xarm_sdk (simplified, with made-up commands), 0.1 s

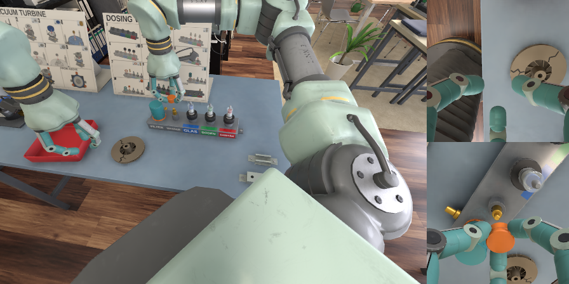R 521 -256 128, 0 0 -100, -71 71 0, 20, tips 0 -16 145, 17 9 146, -16 10 145. L 503 18 135, -1 0 -100, 95 -32 0, 32, tips 0 24 146, 20 -12 146, -21 -12 146. Base. Head -41 52. Camera 83 -51 488, 46 -41 -79, -66 -75 0
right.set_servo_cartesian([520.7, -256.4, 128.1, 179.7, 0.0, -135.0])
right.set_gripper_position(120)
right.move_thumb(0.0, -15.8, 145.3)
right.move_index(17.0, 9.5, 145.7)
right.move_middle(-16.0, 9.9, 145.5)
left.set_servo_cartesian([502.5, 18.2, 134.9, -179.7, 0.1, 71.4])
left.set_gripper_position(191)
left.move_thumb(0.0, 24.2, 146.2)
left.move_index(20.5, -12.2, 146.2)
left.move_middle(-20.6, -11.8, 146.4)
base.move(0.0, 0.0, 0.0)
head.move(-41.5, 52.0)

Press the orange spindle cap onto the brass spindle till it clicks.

right.set_servo_cartesian([522.7, -258.0, 117.5, 179.8, 0.0, -135.0])
right.set_gripper_position(31)
right.move_thumb(0.0, 1.7, 135.5)
right.move_index(-6.3, -4.4, 130.6)
right.move_middle(6.6, -1.7, 131.5)
left.set_servo_cartesian([502.8, 18.3, 134.7, -179.7, 0.2, 71.4])
left.set_gripper_position(189)
left.move_thumb(0.0, 24.0, 146.1)
left.move_index(20.5, -12.4, 146.1)
left.move_middle(-19.8, -11.5, 146.4)
base.move(0.1, 0.1, 0.0)
